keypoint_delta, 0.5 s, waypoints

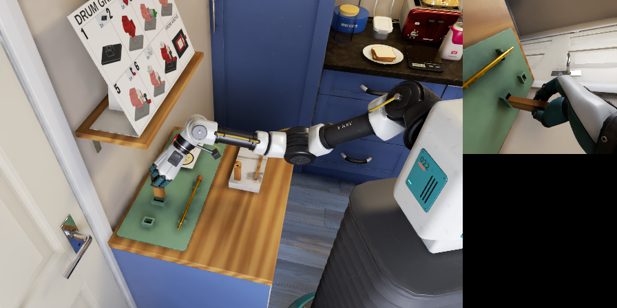R -237 866 765, -62 77 14, -23 -1 -97, 9, tips 15 33 124, 24 58 125, 7 57 125, -9 40 58, -21 41 53. Base. Camera 979, 0 70 72, 100 0 0

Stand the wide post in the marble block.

R549479594483495453492491470t502517494i499493497m498491495r499502498l500501498 B500500500
